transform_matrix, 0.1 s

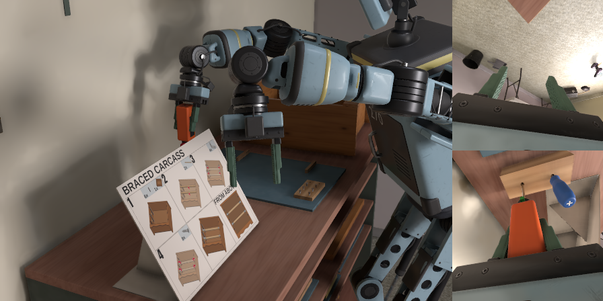R 679 -111 236, 21 29 -93, -81 58 0, 42. L 591 521 337, 1 36 -93, -100 4 0, 70. Base. Camera 769 1419 750, -13 -92 -36, -99 15 -2
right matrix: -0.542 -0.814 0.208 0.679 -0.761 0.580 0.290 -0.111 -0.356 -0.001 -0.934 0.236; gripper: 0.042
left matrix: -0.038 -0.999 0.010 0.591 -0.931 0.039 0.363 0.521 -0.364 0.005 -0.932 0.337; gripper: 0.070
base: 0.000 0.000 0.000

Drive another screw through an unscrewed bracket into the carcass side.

right matrix: -0.365 -0.912 0.185 0.656 -0.879 0.403 0.253 -0.105 -0.306 -0.071 -0.949 0.265; gripper: 0.032
left matrix: -0.038 -0.999 0.010 0.591 -0.931 0.039 0.363 0.521 -0.363 0.004 -0.932 0.336
